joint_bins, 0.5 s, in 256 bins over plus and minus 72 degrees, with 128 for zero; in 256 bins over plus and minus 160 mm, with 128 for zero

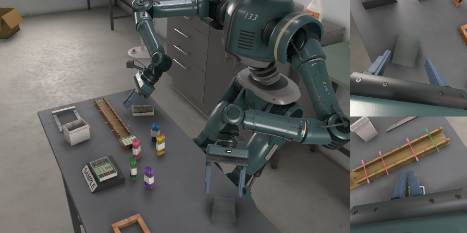R joints 87 27 -110 108 -139 79 106, 520 -109 44, 62 -15 -77, -23 -97 0, 7. L joints 22 58 -28 114 -158 95 84, 468 432 51, 40 50 -77, 81 -59 3, 78. Torso joints 350. Base. Camera 920 930 734, -42 -71 -56, -87 49 3

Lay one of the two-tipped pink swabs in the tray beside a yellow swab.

132 137 125 109 136 93 91 36 128 128 128 128 128 128 128 180 129 128 128 128
